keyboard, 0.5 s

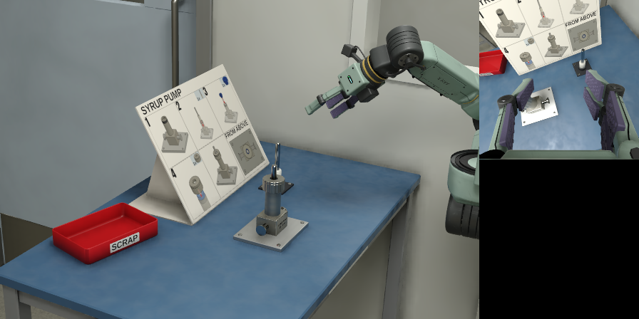R 203 578 1715, -60 69 40, 69 19 70, 73. Camera 852, 1 38 92, 100 -2 0

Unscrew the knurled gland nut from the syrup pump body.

> a52 f32 s43 k16 e9 l2 x3
